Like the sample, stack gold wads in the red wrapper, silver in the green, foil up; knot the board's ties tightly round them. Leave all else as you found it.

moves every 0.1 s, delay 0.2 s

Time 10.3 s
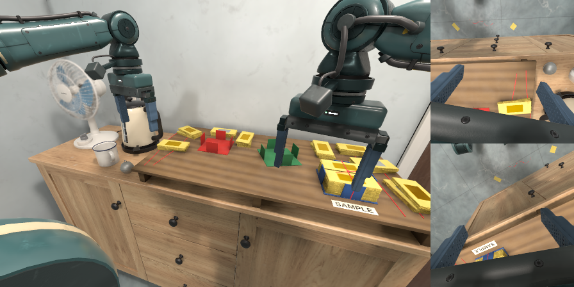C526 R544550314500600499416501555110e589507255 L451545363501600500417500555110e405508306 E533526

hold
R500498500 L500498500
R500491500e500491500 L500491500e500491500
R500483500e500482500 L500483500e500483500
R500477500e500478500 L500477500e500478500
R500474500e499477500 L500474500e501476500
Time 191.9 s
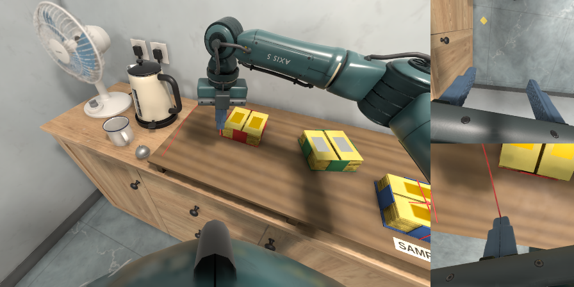C545 R507582345499600500600501505000e571537311 L402564284500600500450500413076e367538224 E500545

R529495496500483500500
R516497497500491500500
hold
R500500500499500499500
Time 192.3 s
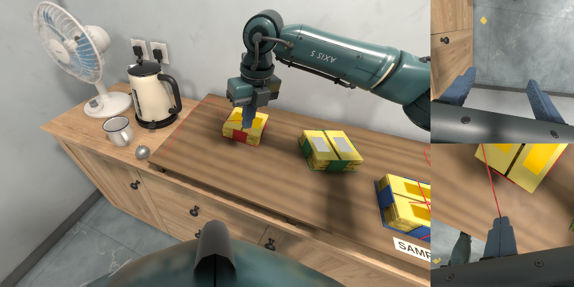C545 R523579343499600500594501535000e587537306 L402564284500600500450500413076e367538224 E500545

hold
hold
L509501509500492500497
L519502520500484500500
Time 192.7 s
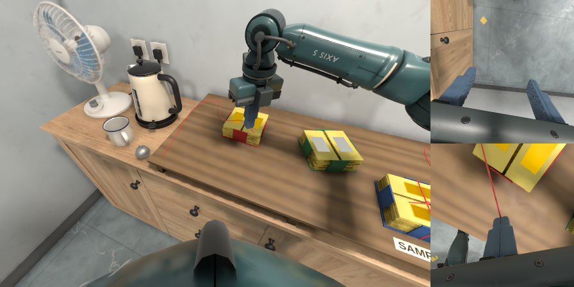C545 R523579342500600499593500536000e588536306 L402564284500600500450500413076e367538224 E500545

R500501501 L528504531500476500497
L533505536500471500500
L535506538500469500497
L535508538500469501500
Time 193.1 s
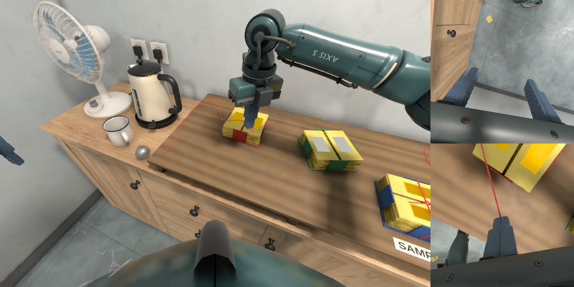C545 R523579342500600499593500535000e588536306 L409565292500600500470500405070e366538237 E500545

L536510538501468501497
L535511538501469500500e519502549
L535513537501469500497e522501546
L534515537501469500500e523499541
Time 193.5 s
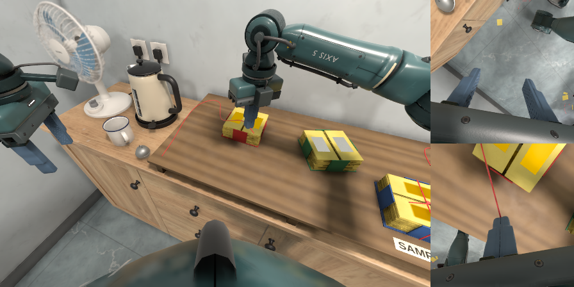C545 R523579342500600499594500535000e588537306 L426569310500600500522500403064e371540263 E500545

Re500501500 L534517537501469500497e525497537
L533517536501470500500e527499535
L533519536501471500497e529502534
L532521536501471500500
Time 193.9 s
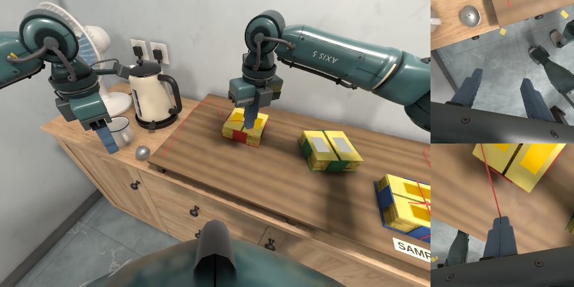C545 R523580342500600499594500535000e588537306 L442576326500600499563500423058e382540282 E500545

L532522536501471500497
L530524533501473500500
L520525523501481500497
L509525511501490500500
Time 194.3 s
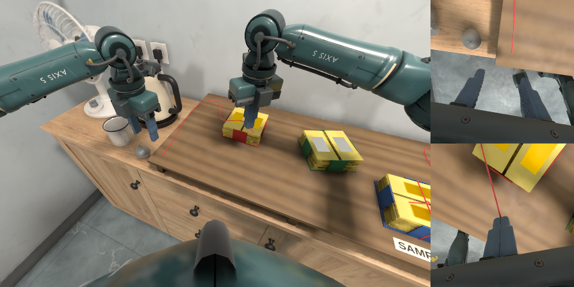C545 R523579342500600499594500535000e588537306 L455584340500600499588500452052e396542296 E500545

L502516504501496500497
hold
hold
hold
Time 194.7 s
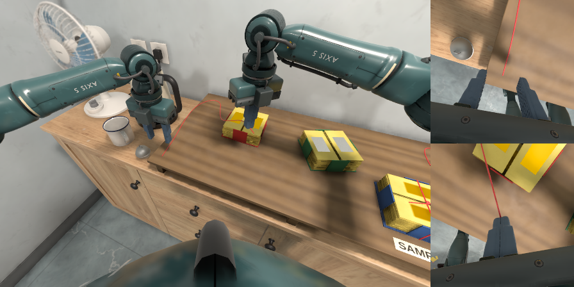C545 R523579342500600499594500535000e588537306 L461594346500600500595500469046e402546300 E500545

hold
L501511502500500500476
L503521503
L504526502
L504525502501500499500
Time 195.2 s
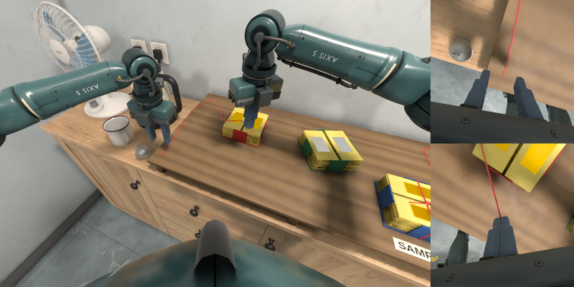C545 R523579342500600499594500535000e588537306 L461597347500600500595500469033e402547300 E500545

L502521501
L501516500
L501510500
L500506500500500500478
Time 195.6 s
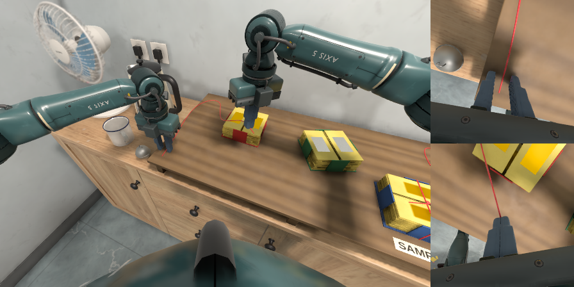C545 R523579342500600499594500535000e588537306 L462606348501600500595500470022e404552300 E500545

hold
hold
hold
R502499500500499500500 L498504500
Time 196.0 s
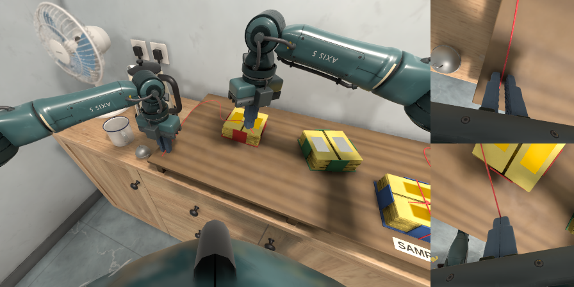C545 R523579343500600499594500535000e588537306 L463607348501600501595499469005e404552300 E500545

R512494497500494500500 L498494500
R524487493500489500500 L498481500
R536480489501484500500 L500463499
R544476486501480500500e535485478 L501453497
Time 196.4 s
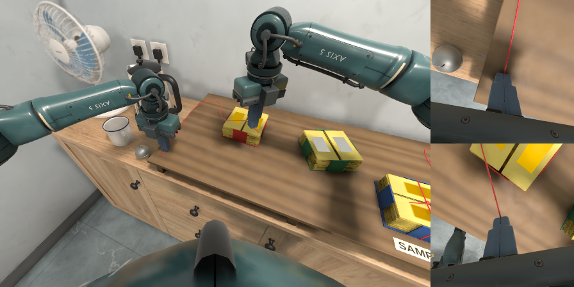C545 R527578341500600499591500541000e590536305 L462605348501600500595499470000e404552300 E500545

R547476485500478500500e537483473 L501450495500501500500
R547476485500478500500e535485471 L502450492500504500500
R547476485500478499500e532486469 L503451489500515500500e500470501
R548475485500478499500e529485467 L504452486499525501500e499464498
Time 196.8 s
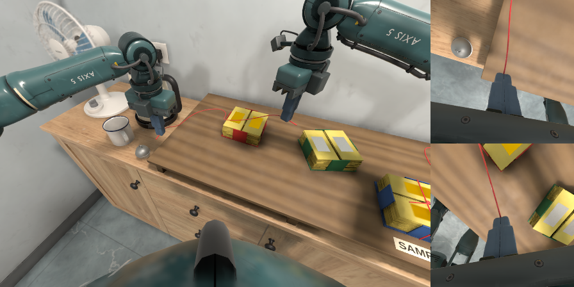C545 R543569336499600500578500563000e605531296 L462588346501600501595500469000e403544301 E500545

R548475485499478500500e526488467 L504453483499529501500e499461495
R547475485500477500500e523490467 L506454480500530500500e499460492
R547476485500477499500e520492468 L506456479500529500500e500462490
R546476485500478499500e517494470 L506457479499528500500e502463489
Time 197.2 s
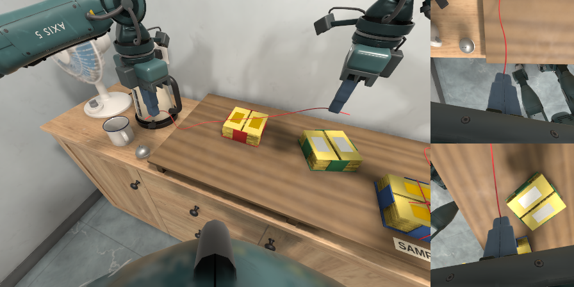C545 R567557329499600500549500587000e618525281 L464564339500600501577500436000e403529300 E500545

R539480488500482500500e513495475 L505464482499523500500e502468489
R529485491500486500500 L504473487500517500500e502476491
R516492495500492499500 L502486493500510500500e501488495
Le501496499
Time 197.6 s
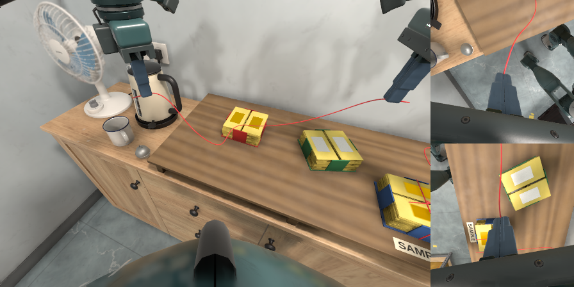C545 R585547323499600500521500598000e626523268 L467547331500600501547501412000e403513295 E500545

hold
hold
R500500500 L500500500
hold
